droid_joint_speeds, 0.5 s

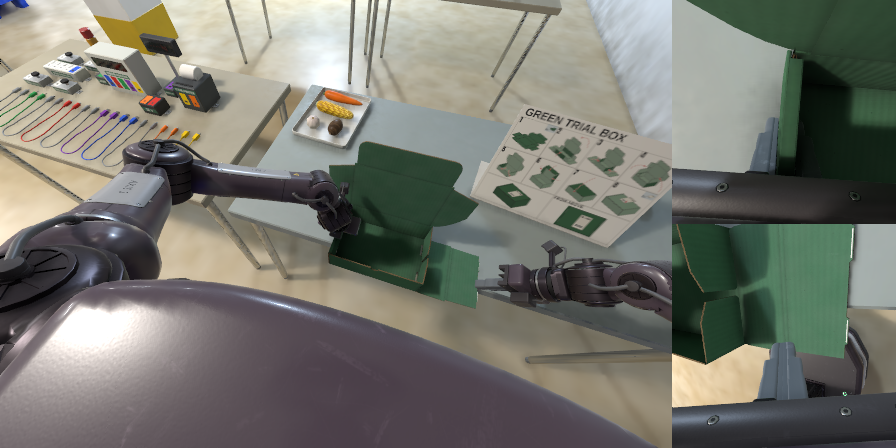R joints 71 77 -103 105 -43 14 115, 402 -268 891, 8 52 -85, 3 -85 -52, 0. L joints 61 37 -96 95 -49 -43 134, 488 123 822, 39 0 -92, 0 -100 0, 10. Torso joints 813. Base. Camera 116 20 1507, 47 16 -87, 32 -95 0

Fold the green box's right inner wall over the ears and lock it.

[-0.34, -0.20, -0.12, -0.85, 0.16, 0.83, -0.46, 1.00, 0.00, 0.00, 0.00, 0.00, 0.00, 0.00, 0.00, 0.92, 0.000, 0.000, 0.000, 0.000]
